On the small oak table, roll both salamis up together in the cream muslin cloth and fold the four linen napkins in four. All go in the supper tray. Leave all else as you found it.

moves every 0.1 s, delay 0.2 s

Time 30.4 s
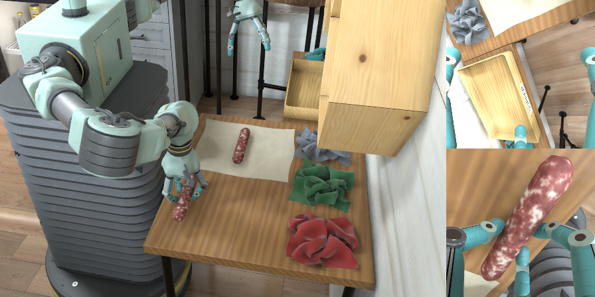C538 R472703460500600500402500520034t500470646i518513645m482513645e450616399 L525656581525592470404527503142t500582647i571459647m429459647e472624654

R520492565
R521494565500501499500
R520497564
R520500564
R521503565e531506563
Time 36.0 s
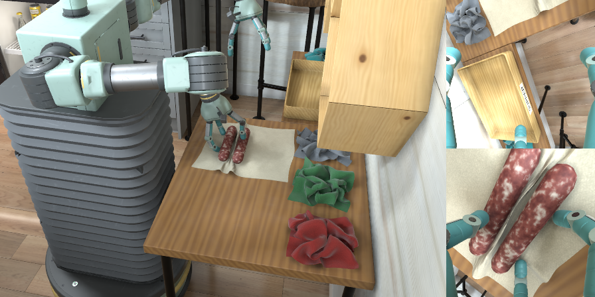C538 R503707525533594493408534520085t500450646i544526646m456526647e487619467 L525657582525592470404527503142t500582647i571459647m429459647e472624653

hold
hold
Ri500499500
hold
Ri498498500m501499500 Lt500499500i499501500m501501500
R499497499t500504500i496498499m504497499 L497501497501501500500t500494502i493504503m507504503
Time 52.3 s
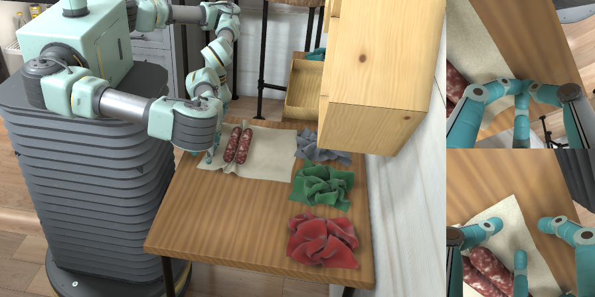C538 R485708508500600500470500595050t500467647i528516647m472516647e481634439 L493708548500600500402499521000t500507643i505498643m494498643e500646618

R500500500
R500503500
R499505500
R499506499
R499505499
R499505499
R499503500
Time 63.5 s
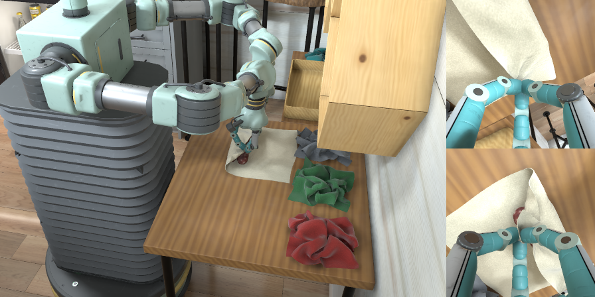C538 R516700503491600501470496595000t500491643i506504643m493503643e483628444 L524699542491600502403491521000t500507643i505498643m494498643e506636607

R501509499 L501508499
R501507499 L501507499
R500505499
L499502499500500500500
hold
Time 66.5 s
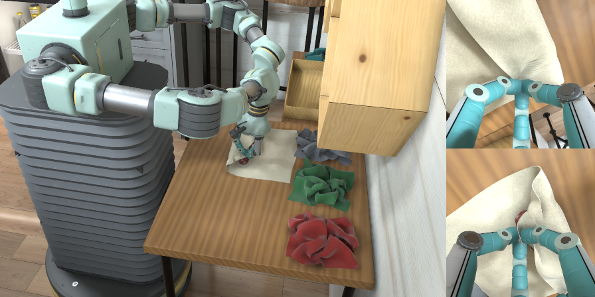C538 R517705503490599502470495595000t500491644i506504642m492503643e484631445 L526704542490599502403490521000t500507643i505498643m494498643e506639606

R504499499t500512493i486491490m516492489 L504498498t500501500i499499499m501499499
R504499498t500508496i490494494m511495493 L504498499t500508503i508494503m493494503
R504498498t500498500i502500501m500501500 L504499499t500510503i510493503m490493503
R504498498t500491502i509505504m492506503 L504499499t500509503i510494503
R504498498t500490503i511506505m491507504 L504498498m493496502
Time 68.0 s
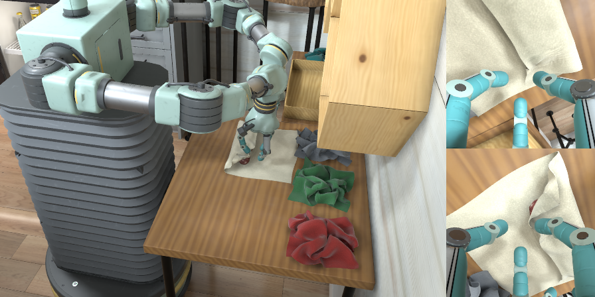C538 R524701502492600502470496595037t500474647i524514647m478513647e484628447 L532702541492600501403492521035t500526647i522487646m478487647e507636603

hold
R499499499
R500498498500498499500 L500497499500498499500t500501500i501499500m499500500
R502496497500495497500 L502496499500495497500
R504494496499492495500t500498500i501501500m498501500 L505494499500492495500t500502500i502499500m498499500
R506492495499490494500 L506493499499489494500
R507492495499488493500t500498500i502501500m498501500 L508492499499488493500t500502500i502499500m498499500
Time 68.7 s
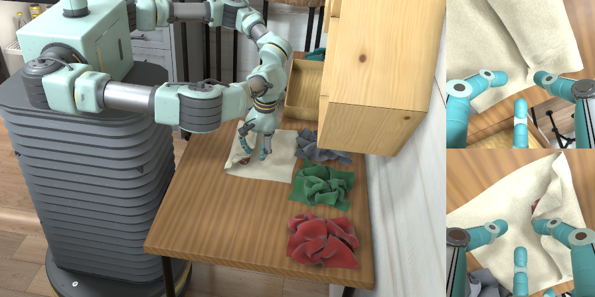C538 R524701501495600501467497594037t500474647i523513647m478513647e484628446 L533701540494600501402494518037t500526647i523487646m477487647e507636604

R508492494498486493500 L508492499499486492500
R509493494498485492500t500498500i502501500m498501500 L509492498498485492500t500502500i502499500m498499500
R510494493497484492500 L510492498498484491500m499499500
R510494493497483491500t500498500i502501500m498501500 L511493498497483491500t500502500i502499500m498499500
R511495493496482491500 L512495498497483491500
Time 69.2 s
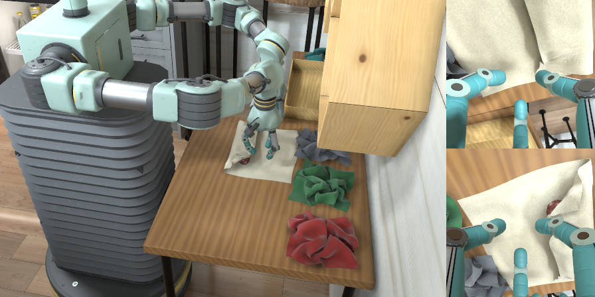C538 R528698499503600499452502588041t500471647i525514647m475514647e484625445 L536699540503600499400503502041t500529647i525486646m475486647e507636605

R511496493496482491500 L513496498496482491500e499509500
R512497493496482491500 L513497497495482491500e499512499
R512498493495482491500 L513498497495481491500
R512499493495482492500 L513499497494481491500
R512500493494481492500 L513500498494482492500
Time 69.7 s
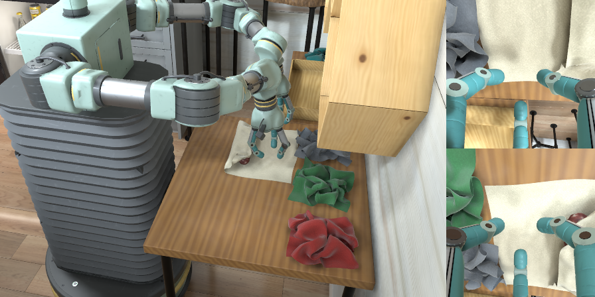C538 R534697496517598496431515571045t500470647i527515647m474515647e483622443 L543697539517598496405516475045t500531647i527485647m473485647e506638606

R512502493494482492500 L513502498494482492500
R512504494493482493500 L513503498494483492500
R512506494493483493500 L513506498493483493500
R511507495493484494500 L513506498493484493500
R511507495494485494500 L512507498493485494500e499509498
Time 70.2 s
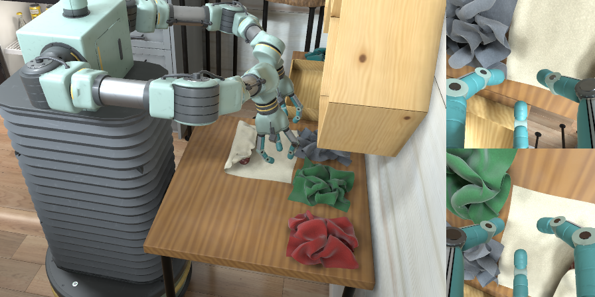C538 R539698494529595493418528549045t500469647i527515647m474515647e483621442 L549698538529595494416523450046t500531647i527485647m473485647e505642607

R510508496494486495500 L511507498494486495500e500507496
R509508495494487495500 L510507498494487495500e500505497
R508507496494488495500 L509507498494488496500e500505497
R507507496495489496500 L508507498494490496500e500505497
R505505498496492497500 L506505499496492497500e500503498
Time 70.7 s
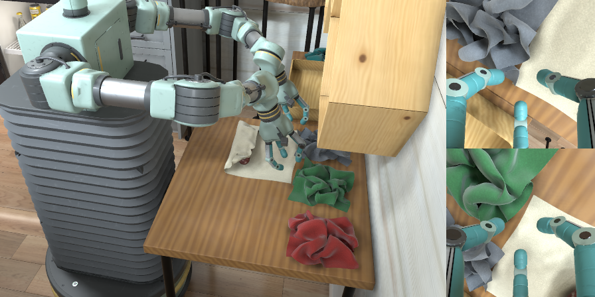C538 R544701492537592492412538529045t500469647i527515647m474515647e483622443 L554701537538592492431523432046t500531647i527485647m473485647e505646607

L503503499
L501500499499498499500
hold
hold
hold
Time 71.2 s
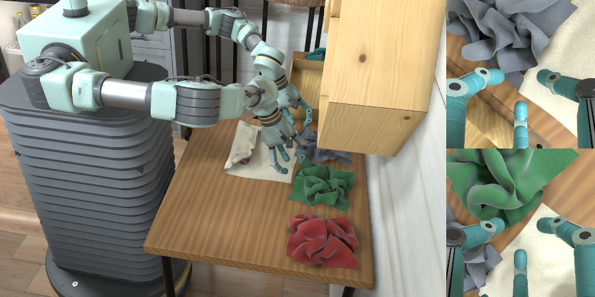C538 R546703491541591491411542519045t500469647i527515647m474515647e483623443 L557703537541591491438521425046t500531647i527485647m473485647e505647606

R499501499 L499502499
R499504499 L499505498
R499507499 L500508497
R499508499 L500508496
R499508499 L500508496
R499508499 L499508496
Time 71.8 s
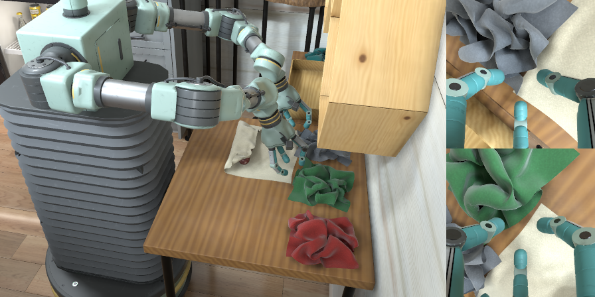C538 R547705491541591491411542519045t500469647i527515647m474515647e483624444 L557705536541591491438521425046t500531647i527485647m473485647e505648606

R499508499 L499508497
R499507499 L499507497e501502495
R497505500500499501500 L498504498500500501500e502497496
R494502500501499503500 L495501499501500503500e503493496
R492501501501500505500 L493501501501500505500e503493496
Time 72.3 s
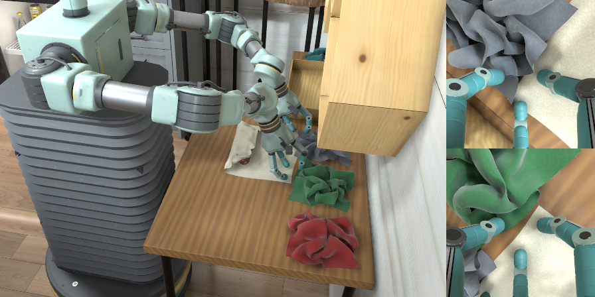C538 R547709490541591491411542519045t500469647i526515647m474515647e483627444 L557709535541591491438521425045t500530647i527485646m473485647e505650605

R491501501502500506500 L491501501501500507500e503495495
R491501501502500508500m500502500 L491501501502500508500
R492501501502500508500i501503500 L491501501502500509500
R492502500502500509500 L492501501502500509500t500502500
R491502501502500510500i501504500 L492501501502500509500
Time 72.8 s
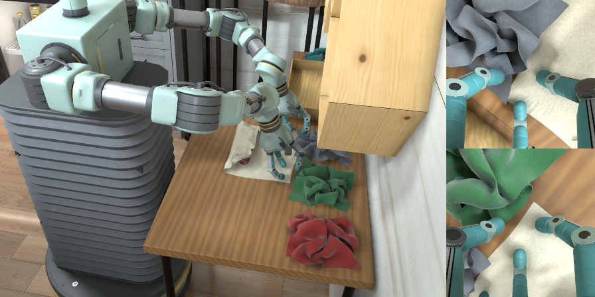C538 R544709491535594493408535519044t500469647i526513646m474514646e483627444 L555709535534594493436518425044t500529646i527485646m474484647e506647604

R491502501502500510500m499503501 L492501502502500510500
R491502501502500511500i502504501 L492501502502500510500t500502501m498501500
R491502501502500511500i502504501 L492502502502500511500t500502501
R491502501502500511500i502504501m498504501 L492502501502500511500m497501500
R491503501502500511500 L492502501503501512500t500502501
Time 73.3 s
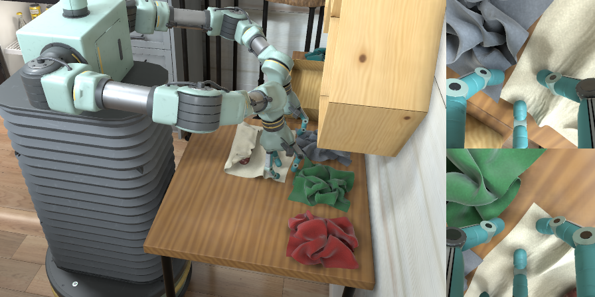C538 R541710492522597496405522520044t500469647i526515646m474514646e484628445 L552710536522597495434511425045t500530646i527485646m475485646e507645601

R491503501502500512500i502504502 L491502501503501512500
R491503501502500512500m498504502 L491502501503500512500m498500501
R491503501502500512500t500502500i500501501m500501501 L492502501503500511500t500499501i498501500m501500501
R492503502502500509500t500505499i496497499m505497499 L493502500502500508500t500493498i491505497m509504498
R494503502t500511497i489492496m512493496 Lt500484494i481511492m518510492
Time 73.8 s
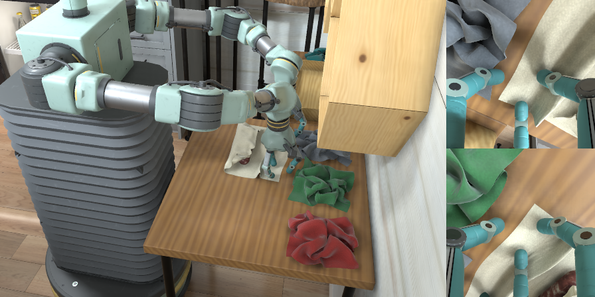C538 R538710492506600499402506521045t500470647i526516646m474516646e484629448 L549710537506600499433503426045t500530647i527485647m473486646e508643597

R496502503t500517494i481488491m520489491 L496501499t500477490i473515486m526515486
R497501502t500501501i500500501m500501501 L496500498m522512488
R497499503t500498501i502501502m498501502 L496498497t500489495i487508493m513508493
R497498502t500502501i498499501m502499501 L496498497t500512508i513492510m488492510
R497499502t500511495i484491492m516491492 L496498497t500511507i509493508m490493508
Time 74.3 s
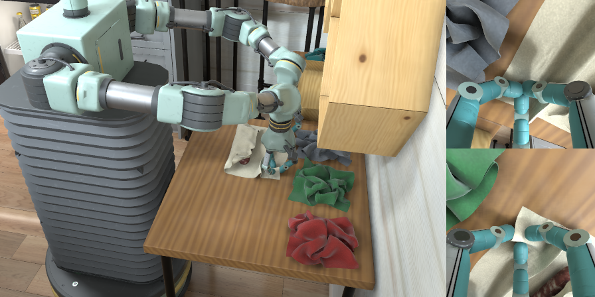C538 R536711493500600500402500521018t500483643i515508643m486508643e485630450 L547711537500600500433500426000t500509639i506498637m494498637e508643595

R497500502t500514494i482490490m518490490 Lt500509506i510493508m490493508
R498499503t500515493i481490489m518489489 L497499498
R498499503i488494493m512493493 L496500498t500521505i501499502m500499502
R498499503t500510496i488494493 L496500497t500542501m500500501
R497499502t500511495i487493492m512493492 L496501497t500533501i498501501m502501501
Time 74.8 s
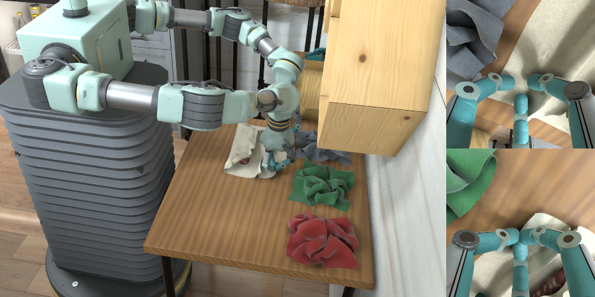C538 R536711494500600500402500521000t500491641i506503639m495503639e485630450 L546711536500600500433500426018t500518646i514492646m485492646e508643595

R497499502i486493492m513493492 L496502497t500513499
Rt500512494i485492491m514492491 L496502497t500489499i496502500m504502500
R498498502t500513493 Lt500489499
R498498502m515492490 L496501498t500488500i497502500m504503500
R498498503t500512493i484492489m515492490 L496501498t500488500
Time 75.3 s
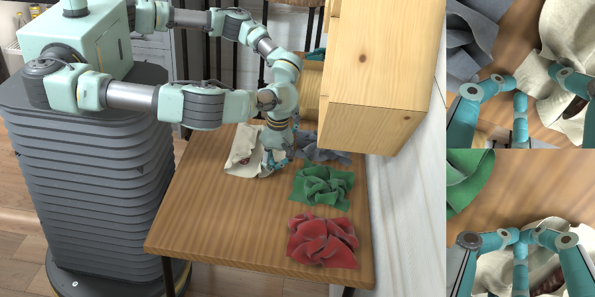C538 R535711496500600500402500521000t500492642i506502641m495502640e485630451 L545711535500600500433500426031t500542647i512493646m488492647e509643595

R497499503 L496501498t500495500i497503500m504503500
R497499503i483492488 L496501498t500494500i497503500m504503500
Rm516491489 L496501498t500495500i497503500m504503500
Rt500513493 Li496502500m504503500
Lt500495500i496502500m504503500
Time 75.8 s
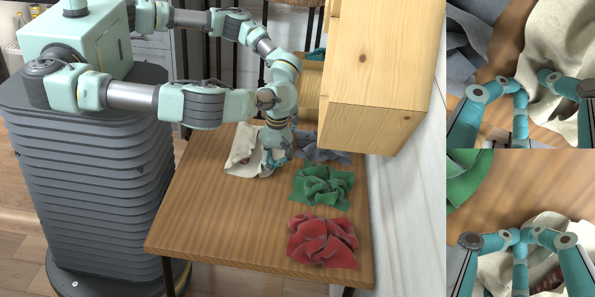C538 R535711497500600500402500521000t500493642i506502642m495502641e485630451 L544711534500600500433500426015t500530647i507496646m493496647e509643594

R499499500i483491488 Lt500495500i495502500m505503500
Rt500513492m517491488 Lt500495500i495502500m506503499
R499499500i482491488 Lt500495500i494503499
Rt500514492 Lt500495500
Lt500494500
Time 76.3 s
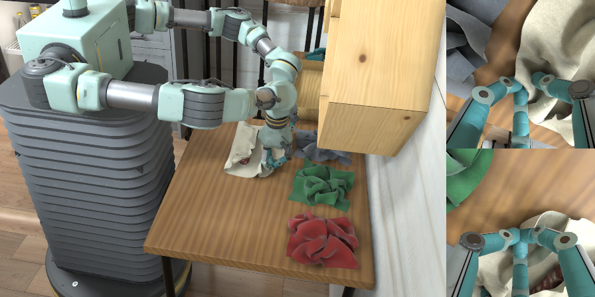C538 R535711497500600500402500521000t500493643i506502642m495502642e485630451 L544710534500600500433500426008t500523647i506498648m495497648e509642594

Ri482491487 Lt500494500
Rm518490487 Lt500494500
Lt500494500
Lt500494500
Lt500494500
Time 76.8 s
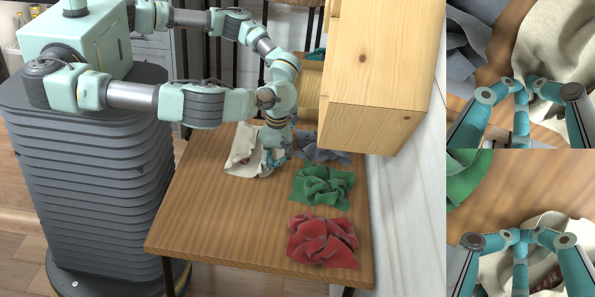C538 R535711497500600500402500521000t500493644i506502642m495502642e485630451 L544710534501600500433500426001t500514647i506499649m494498649e509642594

Lt500495499
Rt500515491 Lt500491495i486506492m514507492
Lt500483490i476512484m524513484
Lt500476485i468517474m532518474
R499499500500501500500 Lm532518473
Ri481490487 L498502500
L498501500
L498500500500500501500
R499498499i481490486 L498499500
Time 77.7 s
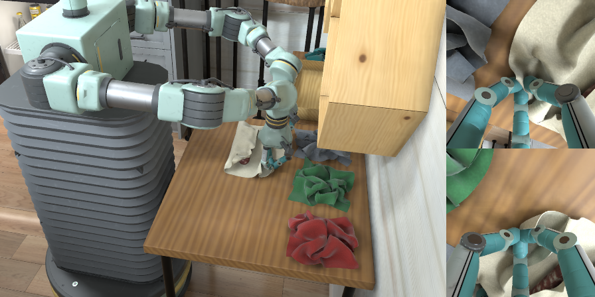C538 R535711497500600500402500521000t500493644i506502642m495502642e485630451 L544710534500600500433500426000t500512648i505498648m495498649e509642594

R498497499 L498497500
L499496500
R498495500 L499494500
R498493500 L498492500
R498491500 L498491500
